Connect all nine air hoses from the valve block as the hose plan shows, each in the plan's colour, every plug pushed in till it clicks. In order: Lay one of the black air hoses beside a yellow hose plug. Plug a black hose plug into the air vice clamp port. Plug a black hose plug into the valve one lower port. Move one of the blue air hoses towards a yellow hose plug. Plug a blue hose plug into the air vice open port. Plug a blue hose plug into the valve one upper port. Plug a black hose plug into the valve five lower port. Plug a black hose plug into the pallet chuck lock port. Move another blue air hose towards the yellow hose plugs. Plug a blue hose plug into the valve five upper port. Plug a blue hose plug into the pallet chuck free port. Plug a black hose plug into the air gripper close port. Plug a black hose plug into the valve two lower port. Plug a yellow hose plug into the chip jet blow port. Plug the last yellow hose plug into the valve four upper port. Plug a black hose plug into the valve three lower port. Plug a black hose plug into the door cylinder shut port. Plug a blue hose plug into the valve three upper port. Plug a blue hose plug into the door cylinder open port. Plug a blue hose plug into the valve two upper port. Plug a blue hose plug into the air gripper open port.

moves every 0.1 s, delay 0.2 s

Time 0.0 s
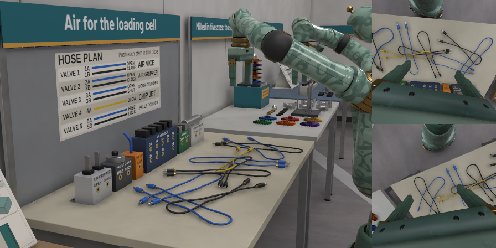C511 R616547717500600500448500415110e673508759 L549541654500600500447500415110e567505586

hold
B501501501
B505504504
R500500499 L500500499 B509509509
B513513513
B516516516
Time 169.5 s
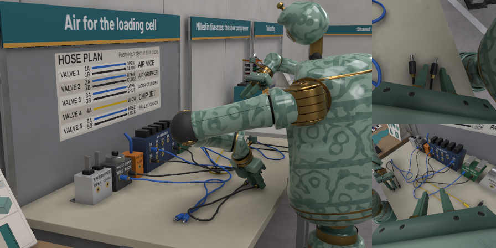C511 R560563729435564459447500585028e659545719 L564626628544582536563500422015e500558550

L501501499
L501502499
L500503500
L500503500
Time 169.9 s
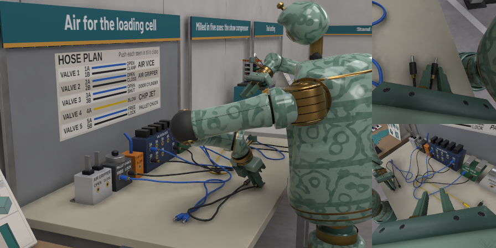C511 R561563729435564459447500585028e659545719 L564626627545582536563500422015e500558551

hold
hold
L500502499500499500492
L501502499500499500492
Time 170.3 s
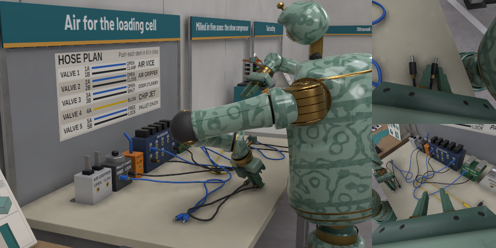C511 R561563729435564459447500585028e659545719 L564626628545582536563500422015e501559551

L501502499500500500493
hold
L500500499499500500500
L498492499499498500500
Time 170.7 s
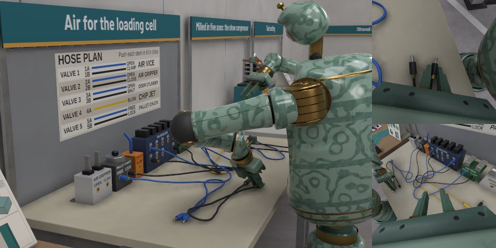C511 R560563729435564459447500585028e659545719 L564626628545582537563501422014e501559550

L496481500500495500500
L493466500500492500500
L490455499500489500500e494473488
L489449499500487500500e494468487
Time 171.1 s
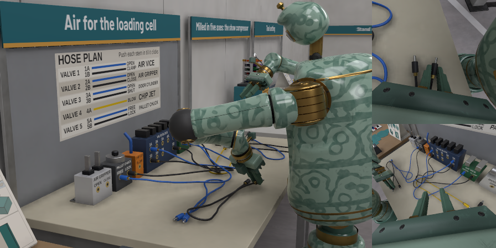C511 R560563729435564459447500585028e659545719 L562619628542582539568500427014e499555548

L488447499500487500500
L485447499500486500500
L481450498500484499500
L474459495500482499500
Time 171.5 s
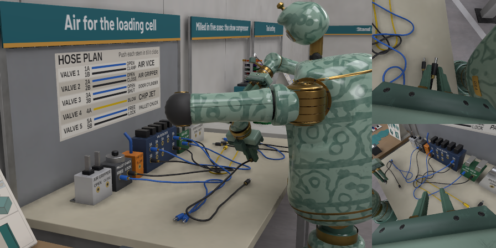C511 R561563729435564459447500585028e659545719 L556597627533582547581501442014e498542542

L467471493500481500500
L461483492500481500500
L457491491500481500500
L455497491500481500500e504496471
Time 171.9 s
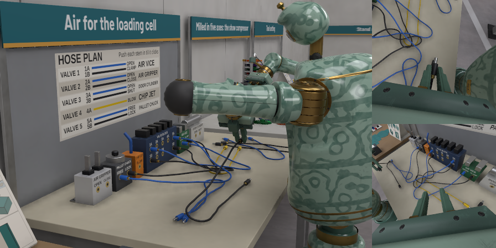C511 R561563729435564459447500585028e659545719 L543584624520582554594500465014e498535530

L455500490499481501500
L455500489499480501500
L455500489500480500500
L455500489500481500500
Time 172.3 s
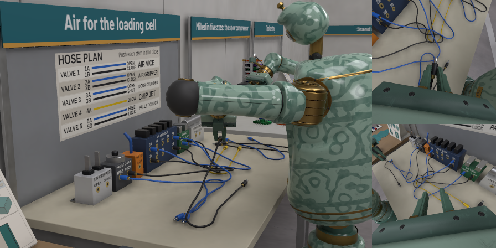C511 R561563729435564459447500585028e659545719 L524583620504582557600500493014e500534519

L455500488499481501500
L454500488499480501500
L455500488500480500500
L455500488500480500500e503498491
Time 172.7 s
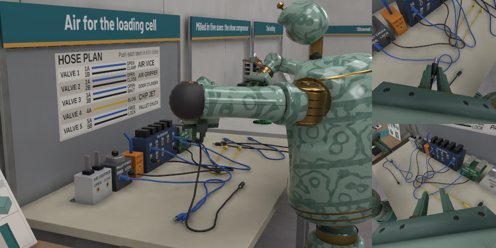C511 R561563729435564459447500585028e659545719 L503583614486582556597500525014e502535512

L455500488500481501500e502498495
L456499488500481501500e502497496
L455499487500480501500
L456501487500480500500
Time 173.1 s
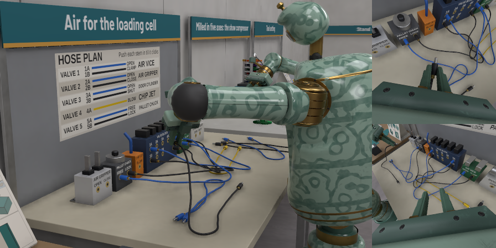C511 R560563729435564459447500585028e659545719 L486583609473582551588500548015e503534509

L457505488499481500500
L457510489499481500500
L459518491500481501500
L464531493500482501500
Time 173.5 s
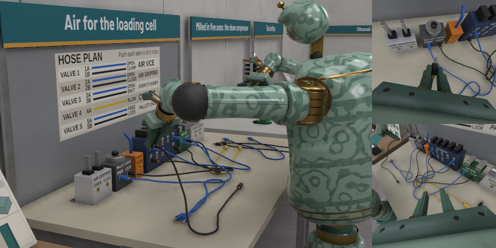C511 R560563729435564460447500585028e660545719 L465586603459582539568499573015e503535510

L469541496500484501500
L474545498500486501500
L480544499500488501500
L485537500500491501500e497517516
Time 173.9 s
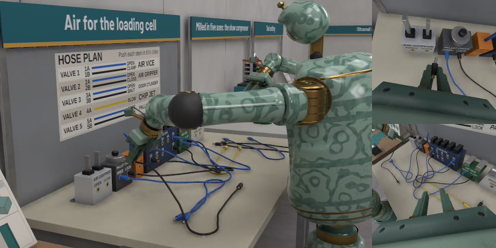C511 R560563729435564460447500585028e660545719 L453601602451582530552500585015e501543517

L489528500500493500500
L492521500500495500500
L494518500500496500500
L496510500
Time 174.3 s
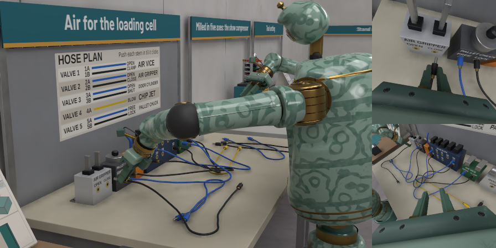C511 R560563729435564460447500585028e659545719 L447614601448582524542500591015e500549522

L499504500500499500500
L501500500
L501499500
hold
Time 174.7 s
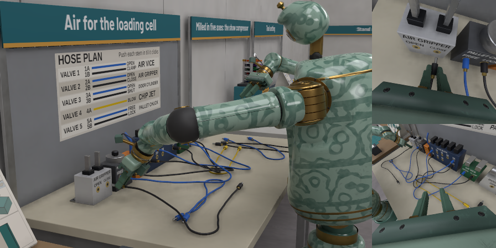C511 R560563729435564460447500585028e660545719 L446617601447582523540500592015e500551524

hold
hold
L496499501500499501500
L492499502
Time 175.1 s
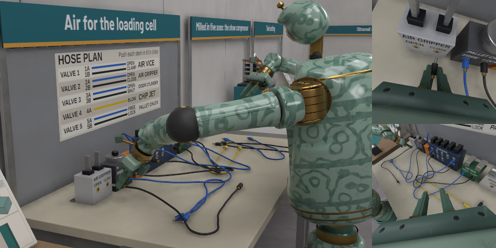C511 R560563729435564459447500585028e659545719 L446617602447582523540500592015e500551524

L492499503
L493499503
L494499503
L492499503
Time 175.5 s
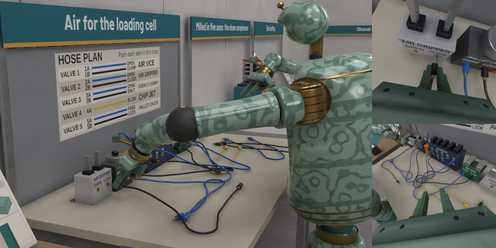C511 R560563729435564460447500585028e659545719 L443616603447582522539500592015e499551526

L492499504
L491498504501500501500
L489499504
L490498504501500502500
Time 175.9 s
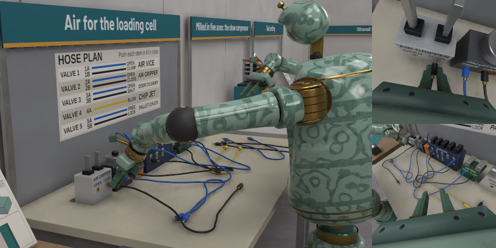C511 R561563728435564460447500585028e660545719 L440617604447582522539500592014e499552528

L489499504
L488499504
hold
L492498503501500503500
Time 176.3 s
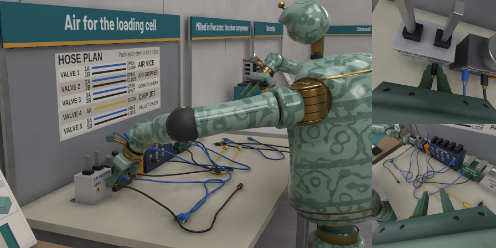C511 R561563728435564460447500585028e659545719 L439617605447582522539500592015e499552530

hold
hold
L495498502
L497498501501500503514
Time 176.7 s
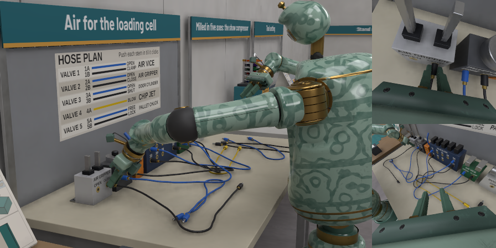C511 R561563728435564460447500585028e659545719 L439617605447582522539500592014e499552530

L498498501
hold
hold
L501499499
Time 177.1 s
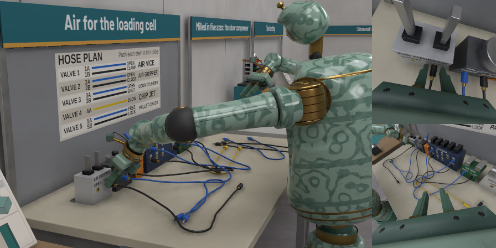C511 R560563729435564460447500585028e660545719 L438616605445581523539500592028e499552529

L501494499
L503489498
L507485496
L512484494
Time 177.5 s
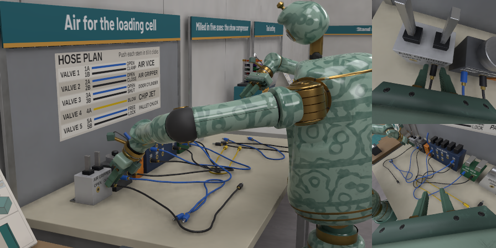C511 R560563729435564459447500585028e659545719 L439614605445580523539500592028e499551528

L519479492
L525472489
L529468487e503478477
L529469487e504478479
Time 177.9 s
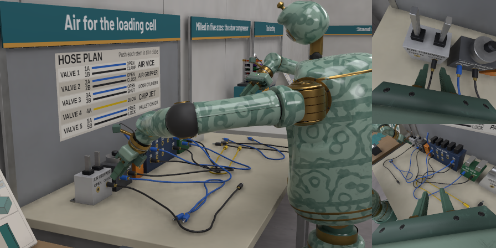C511 R560563729435564459447500585028e659545719 L446605601445580523539500592028e500546521

L523476489
L515484493
L508492496
L503496499
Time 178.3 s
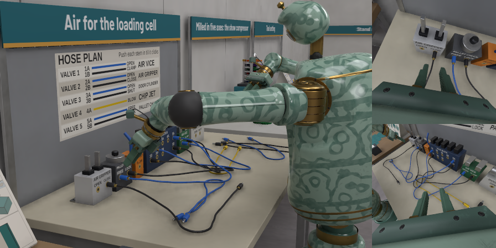C511 R561563729435564459447500585028e660545719 L456595597445580523539500592028e501539514

hold
hold
hold
B500496500
B500489500
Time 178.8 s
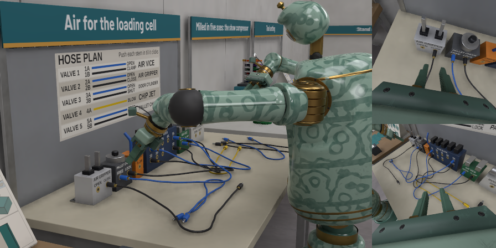C511 R560563729435564459447500585028e659545719 L457594597445580523539500592028e501539514

B500481500
B500473500
B500465500
B500458500
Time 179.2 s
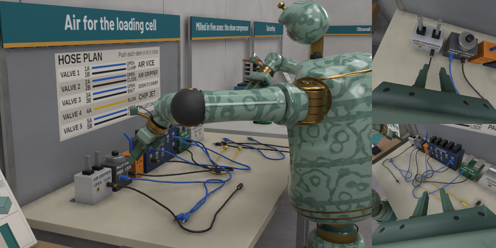C511 R563563734435564460447500585028e662545726 L459594602445580523539500592028e504539521

B500453500
B500449500
B500446500
B500443500
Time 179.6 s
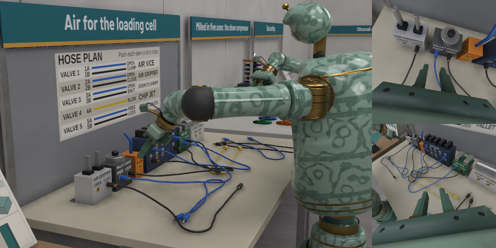C511 R570563750435564460447500585028e670545743 L466594619445580523539500592028e512539538

B500442500
B499442500
B499445499
B500448499
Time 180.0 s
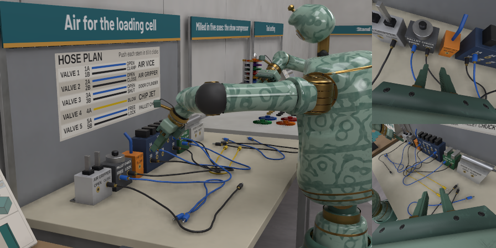C511 R581563775435564459447500585028e680545765 L477594644445580523539500592028e522539561

B500451500
B500456500
B500461500
B500469500
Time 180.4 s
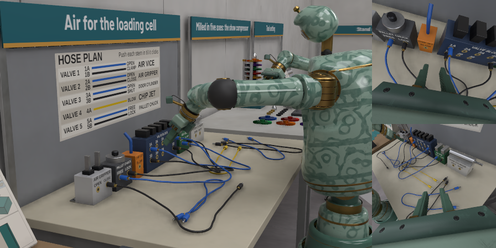C511 R589563794435564459447500585028e688545784 L485594663445580523539501592028e530539580

B500477500
B500485500
hold
hold
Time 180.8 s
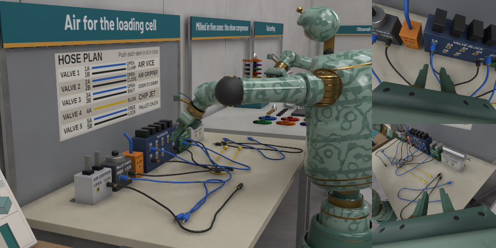C511 R593563804435564459447500585028e692545794 L489594672445580523539501592028e534539589

hold
hold
hold
hold
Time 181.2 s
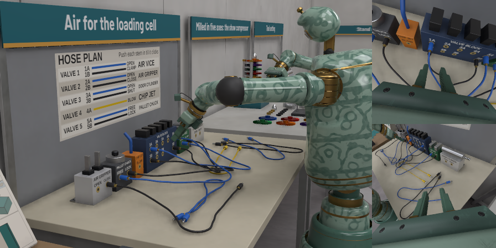C511 R593563804435564460447500585028e692545794 L489594672445580523539500592028e534539589

hold
L505499493500505500500
L512499485500512500500
L519499475500519500500
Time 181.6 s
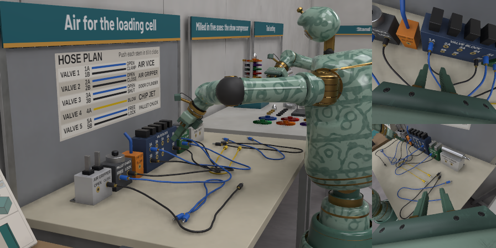C511 R593563804435564460448500585028e692545794 L490594672445580523540500592028e535539588

L524499468500525499500
L528499463500528499500
L530499461500530499500
L531500460500531499500
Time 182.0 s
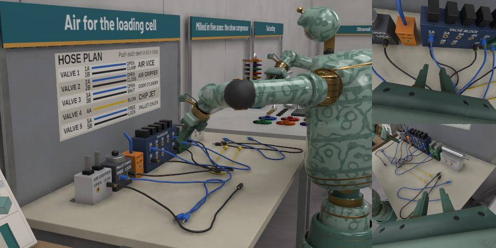C511 R593563804435564459447500585028e692545794 L498594661455581538565500576028e545540568

L531499460500531499500
L531499459499531499500
L532499459499531499500
L532500459500531499500
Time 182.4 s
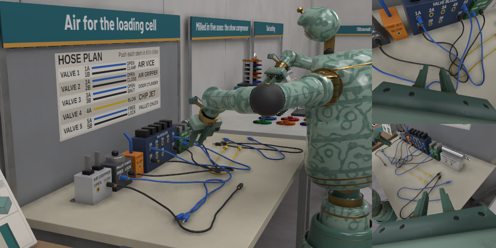C511 R593563804435564459447500585028e692545794 L513594643479581554593501536028e562541551

L532500458500531499500
L532501457500531499500
L533504456499530499500
L531514459499526499500e520503491
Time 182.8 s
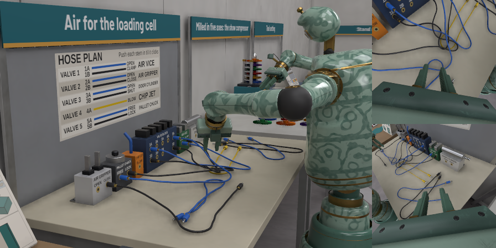C511 R593563804435564460447500585028e692545794 L527594625504581558600501493028e576541542

L527523463499521499500e517504493
L520524473499514499500e511502495
L513520483499509499500e506500497
L507511491e502500498
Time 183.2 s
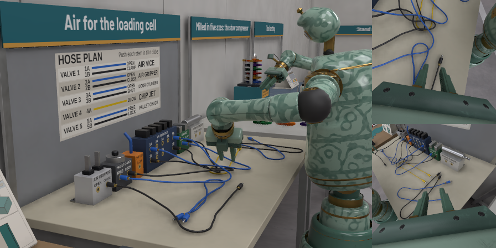C511 R593563804435564460448500585028e692546794 L538602611521582554593501463028e584542539

hold
hold
L500500500500500500500
hold
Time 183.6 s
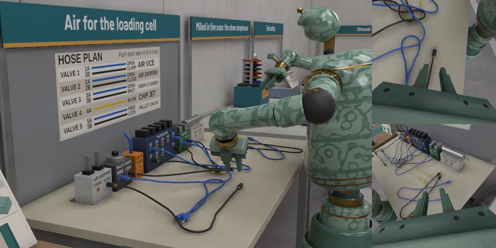C511 R593563804435564460447500585028e692545794 L539605609523582553592500460028e585542539

L500501501
L503506507
L507513514500501500500
L511522523
L514529530500501500500
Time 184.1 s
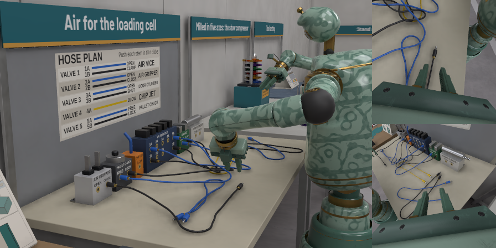C511 R593563804435564460447500585028e692545794 L540607611523582553592500460028e583542540

L514531531
L512529527500501501500
L508523516
L504517506
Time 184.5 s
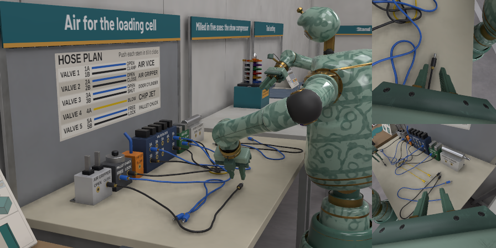C511 R593563804435564460448500585028e692545794 L545619623524582552591499458028e573544544

L501513500
L500510499
hold
L500501500
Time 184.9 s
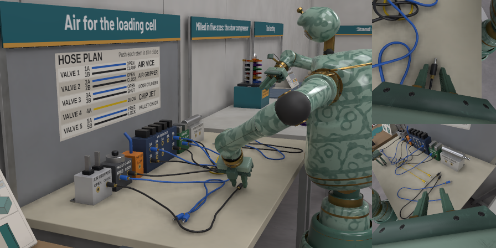C511 R593563804435564460447500585028e692545794 L547626626524582552591500458028e570545546

hold
hold
L500498500500500500491
L500496500500500500485
L500496500
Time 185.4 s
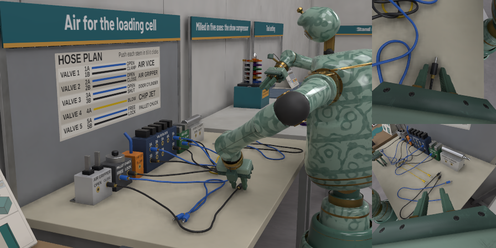C511 R593563804435564460448500585028e692545794 L546626626524582552591500458019e570545546

hold
L500500500
L500502500
L500503500
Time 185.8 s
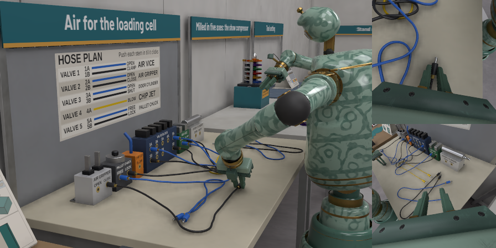C511 R593563804435564460448500585028e692545794 L546626626524582552591500458015e570545546

L501503500
hold
hold
L501501499500500499492
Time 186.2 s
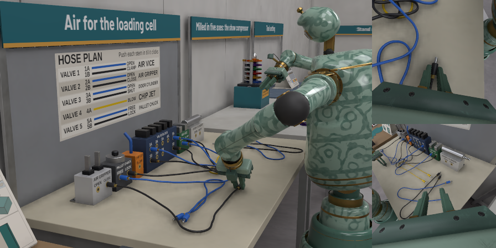C511 R593563804435564460448500585028e692545794 L546626626524582552591500458015e570545546

L500501499500500499492
L500501500500500500492
hold
hold
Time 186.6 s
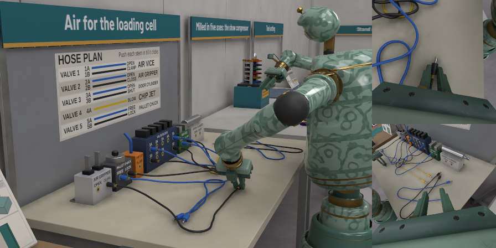C511 R593563804435564460447500585028e692545794 L546626626524582552591500458015e570545546

hold
L500500500
L499492501500498500500
L496480503500495500500
L493465507500491500500
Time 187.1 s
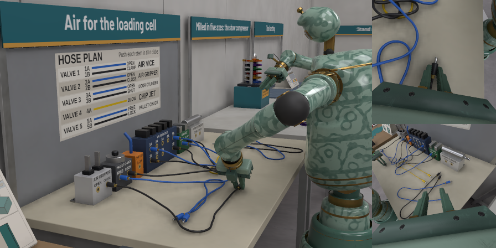C511 R593563804435564460447500585028e692545794 L546625626524582552591500459014e570545546

L491454509500488500500
L489448511500487500500
L487447513500486500500
L483454518501483500500
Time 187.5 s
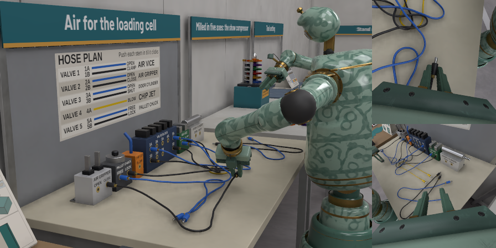C511 R593563804435564460447500585028e692545794 L542608629515582555596500474014e576542543

L478464522501481500500
L475475526501480500500
L473484528501480500500
L471492529501480500500e471495517
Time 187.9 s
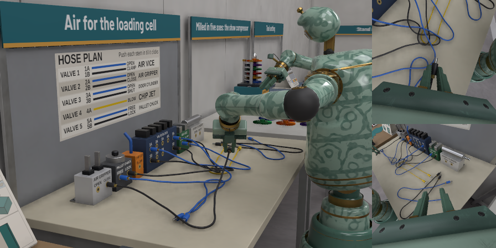C511 R593563804435564460448500585028e692545794 L535593636502582557600500496014e572541545

L471497529500480500500e470492520
L471499529500480501500e470494524
L470500529500480501500e470496526
L470500529500480501500e470496529
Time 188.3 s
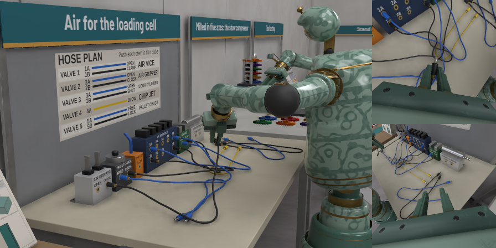C511 R593563804435564460448500585028e692545794 L523590648486582555597499525014e559539553

L470500529500480501500e471496532
L471500528500480501500e473496534
L472500528500480501500
L471502528500480501500
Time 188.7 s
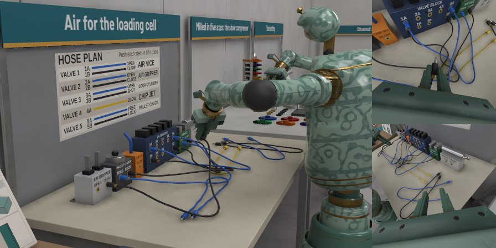C511 R593563804435564460448500585028e692545794 L510590660471582549586500551014e547537566

L470506528500480500500
L470514527500480500500
L471522525500480501500
L474534521500482501500
